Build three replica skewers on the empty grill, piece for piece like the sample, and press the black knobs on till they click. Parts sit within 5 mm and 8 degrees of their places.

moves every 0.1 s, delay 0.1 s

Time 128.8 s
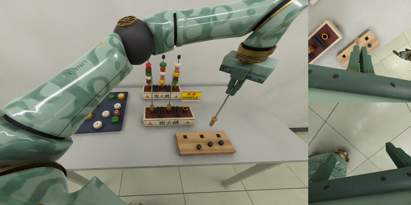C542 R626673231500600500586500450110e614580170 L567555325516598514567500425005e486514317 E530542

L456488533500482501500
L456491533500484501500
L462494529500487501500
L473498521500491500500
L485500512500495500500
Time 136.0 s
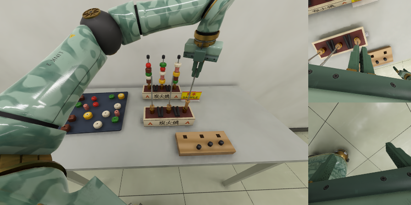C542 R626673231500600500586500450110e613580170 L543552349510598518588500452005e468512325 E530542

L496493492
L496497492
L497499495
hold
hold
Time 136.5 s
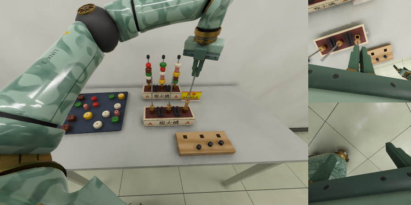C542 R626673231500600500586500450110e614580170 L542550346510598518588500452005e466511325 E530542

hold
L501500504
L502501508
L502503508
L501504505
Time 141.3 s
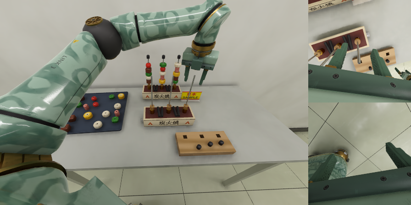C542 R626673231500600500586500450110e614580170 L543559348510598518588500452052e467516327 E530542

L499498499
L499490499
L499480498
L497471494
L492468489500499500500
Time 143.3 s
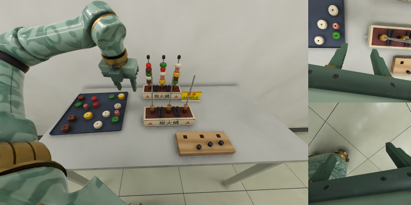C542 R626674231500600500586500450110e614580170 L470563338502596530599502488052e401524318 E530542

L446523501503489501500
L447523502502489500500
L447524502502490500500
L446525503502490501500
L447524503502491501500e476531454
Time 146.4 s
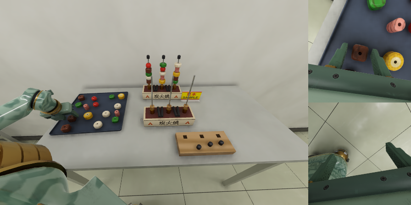C542 R626674231500600500586500450110e614580171 L383614346488591539595500530052e370561254 E530542

hold
L500500500499501500478
hold
L500500499500500500500
hold
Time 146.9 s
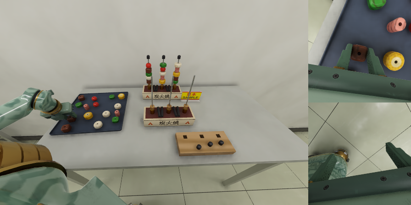C542 R626674231500600500586500450110e614580171 L383614346488591538595500530033e370561255 E530542

L500498500
L500490500500500500495
L501480500
L507470500
L516463500500501500500e497490507
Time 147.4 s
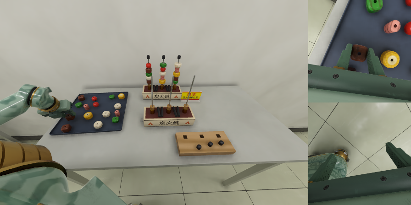C542 R626674231500600500586500450110e614580171 L383608346488591539595500530033e369559255 E530542

L529461499500502500500e498491513
L539463499500503500500
L545466498500503500500
L549469498500504500500
L551471498499504500500e502488534
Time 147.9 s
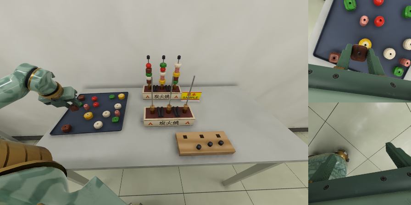C542 R626674231500600500586500450110e614581171 L402589345489591540597500526033e368553262 E530542

L551473498499504499500e507489541
L552474498500504499500e510489544
L553475497500504500500
L553476497500504500500
L553477498500504500500
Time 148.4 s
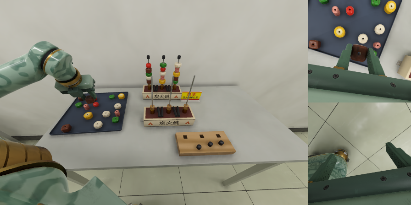C542 R626674231500600500586500450110e614580171 L429575343492591540598500519033e372546283 E530542

L553477498500504500500
L553478497500504500500
L553478497500504499500
L553477497500504499500
Re500500499 L552477498500504500500e545475536
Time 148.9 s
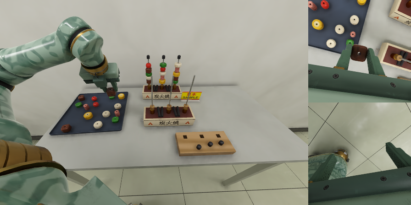C542 R626674231500600500586500450110e614580171 L457564342495591541599500512033e388536309 E530542

L552476498500504500500e548473531
L553474498500504499500e549470524
L551474499500503499500e548471518
L549473500500503500500e546472513
L547473500500503499500e544470506
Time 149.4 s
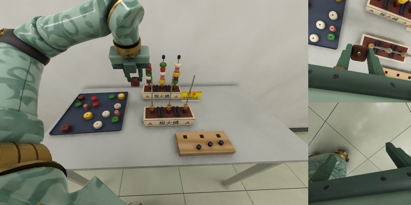C542 R626674231500600500586500450110e614580170 L484550341497591540600501506033e414521325 E530542

L536478500e532478502
L524484500501502499500
L511493501
L503497501
hold
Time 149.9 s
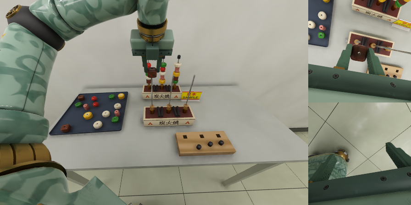C542 R626673231500600500586500450110e613580170 L498542340499591541600500503033e429511326 E530542

hold
L499500506
L499501512
L498501515
L498502512
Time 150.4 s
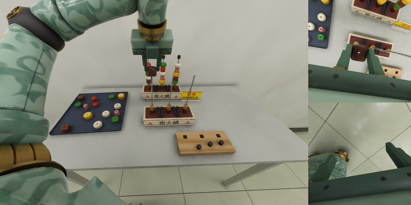C542 R626673231500600500586500450110e613580170 L498542344499591541600500503033e429511326 E530542

L499502507
L500504503
L500506500
L499510499
L499513499
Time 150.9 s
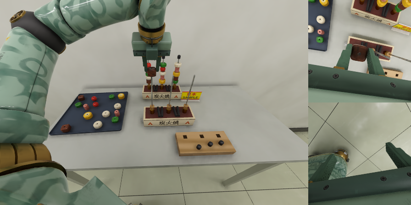C542 R626673231500600500586500450110e613580170 L498545347499591541600500503033e428513327 E530542

L499518499
L500525499
L500532500
L499540500
L499546499
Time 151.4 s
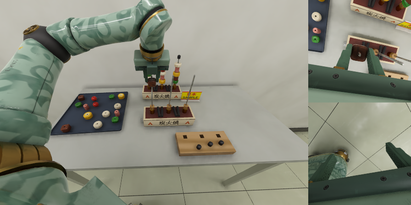C542 R626673231500600500586500450110e613580170 L498558347499591541600500503033e427520329 E530542

L499548499
L499546499
L499539499
L499532499500500500500
L500522500
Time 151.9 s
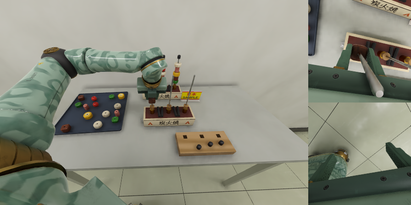C542 R626673231500600500586500450110e614580170 L498582346499591540600500503033e426533332 E530542

L500515500
L500507499
L499502499
hold
hold
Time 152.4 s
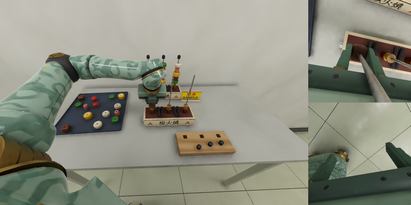C542 R626673231500600500586500450110e613580170 L498587347499591541600499503033e426537332 E530542

L499500500500500501529
hold
L500500500
hold
L500495499
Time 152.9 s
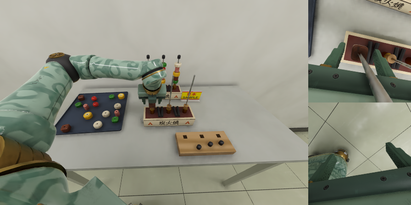C542 R626673231500600500586500450110e613580170 L498587347499591541600500503062e426537332 E530542

L500487497
L500480491
L500478481
L501481474
L501487472
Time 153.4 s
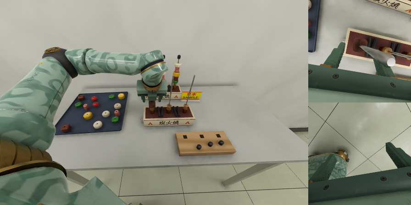C542 R626673231500600500586500450110e614580170 L498579341499591541600500503062e427533332 E530542

L496494479
L487499491
L474505502
L461509509
L452511511
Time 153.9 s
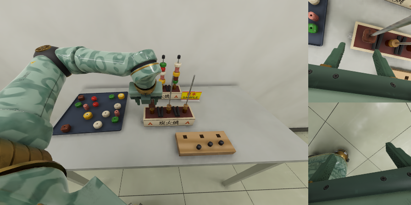C542 R626674231500600500586500450110e613580170 L491579336499591541600500503062e423532331 E530542

L449511511
L449512511
L449513511
L448513510500499500500
L448512510
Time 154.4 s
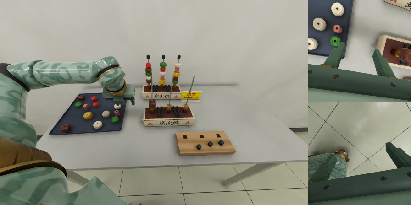C542 R626673231500600500586500450110e614580170 L464585342499591541600500502062e395538316 E530542

L448512509500500500500
L448513508
L448513507
L448514507
L448514506e483506457
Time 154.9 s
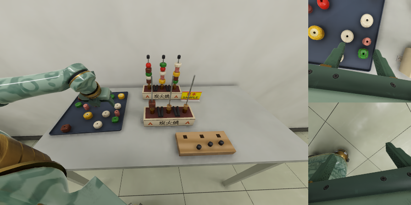C542 R626673231500600500586500450110e614580170 L437592347499591541600500503062e375542291 E530542

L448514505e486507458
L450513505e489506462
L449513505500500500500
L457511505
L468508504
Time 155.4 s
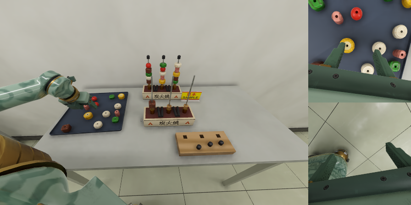C542 R626674231500600500586500450110e614580171 L410600350499591540600500503062e369545271 E530542

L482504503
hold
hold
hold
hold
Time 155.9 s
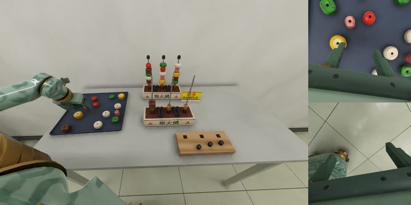C542 R626674231500600500586500450110e613581171 L403602352499591541600500503062e368545266 E530542

hold
hold
L490499501
L479499502
L463500503e499504487
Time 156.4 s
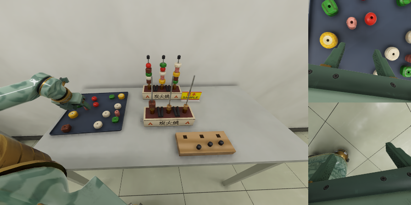C542 R626674231500600500586500450110e613580171 L401602352499591541600500503062e368545266 E530542

L454500504
L459500504
L472499503
L485499501
hold
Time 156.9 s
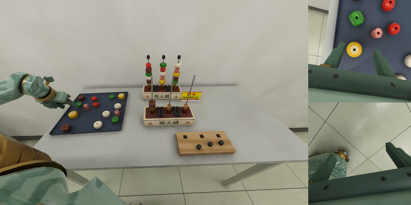C542 R626674231500600500586500450110e614580170 L382602354499591541600500503062e367546261 E530542

hold
hold
L499506500
L497513500500500499500
L497523500e501510502
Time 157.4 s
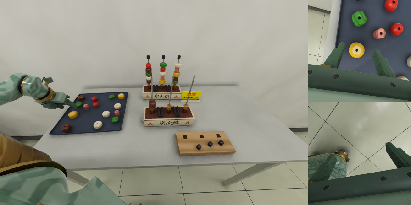C542 R626674231500600500586500450110e613580171 L381603354498591540600501503062e367546261 E530542

L498529499
L499526500
L499517499
L500508499
hold
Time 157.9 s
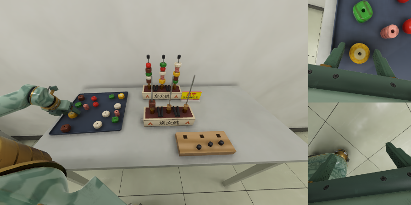C542 R626673231500600500586500450110e614580170 L381615354499591540600500503062e368549262 E530542

L500500500
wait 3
L500499500500500500477
hold
hold
L500500499
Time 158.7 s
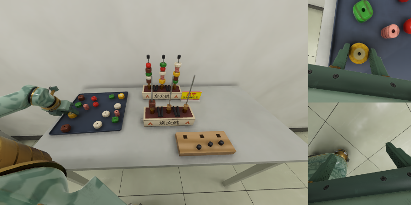C542 R626673231500600500586500450110e614580170 L381615354499591541600500503043e368549262 E530542

L500495499
L500486500500500500496
L504476500
L511468500e499493498
L523464500e500494504
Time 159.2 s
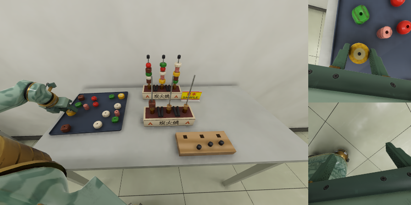C542 R626673231500600500586500450110e614580170 L382608354499591541600500503043e368547261 E530542

L536464501e500493508
L545468500e501493514
L549470499e502494519
L550472498500500500500e504494525
L551474497e506495530
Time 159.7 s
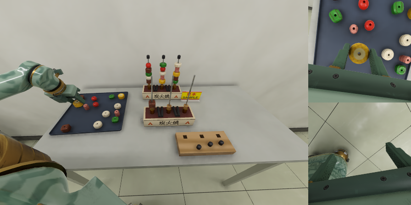C542 R626673231500600500586500450110e614580170 L403591353499591541600500503043e368544266 E530542

L552476496e507496532
L552476495
L553477494
L553477493
L552478492
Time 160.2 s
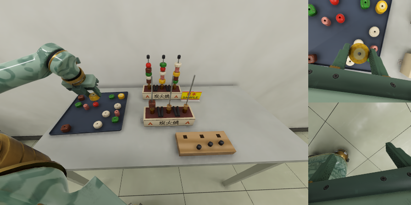C542 R626673231500600500586500450110e614580170 L430578350499591541600500503043e372541283 E530542

L552477491
L551478490
L551478489e538491548
L551477488e543487545
L551477487500500501500e548482542
